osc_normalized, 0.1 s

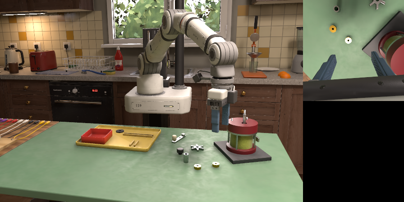R 680 337 141, 0 0 -100, -91 42 0, 72. Base. Camera 1568 271 438, -96 -17 -24, -17 99 -2

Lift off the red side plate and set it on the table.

[-0.097, 0.074, 0.098, -0.008, 0.006, -0.186, -1.00, 0.000, 0.000, 0.000]
